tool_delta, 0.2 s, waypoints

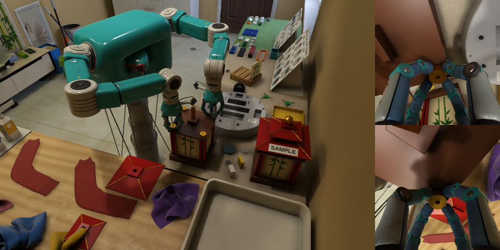R -76 674 760, 0 100 0, -55 0 -84, 23, tips 0 -18 123, 20 0 123, 0 18 123, -18 0 123. L 91 673 834, 1 100 0, -11 0 99, 25, tips 0 18 123, 17 0 123, 0 -20 123, -19 0 123. Base. Camera 872, -2 66 75, 100 2 0

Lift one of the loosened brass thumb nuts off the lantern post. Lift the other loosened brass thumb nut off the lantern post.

R500500500500500483484t500503500i495500500m500499500r501500500 L500500500500500496495t500499500i499500500m500504500r503500500 B500500500
